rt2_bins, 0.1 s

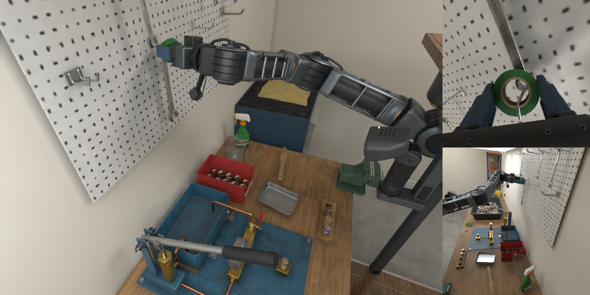R 1044 213 710, 92 -39 -9, 40 90 19, 61. Camera 640 779 917, 33 -71 -62, -91 -41 -2

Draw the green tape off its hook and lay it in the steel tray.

0 128 128 128 125 128 136 117
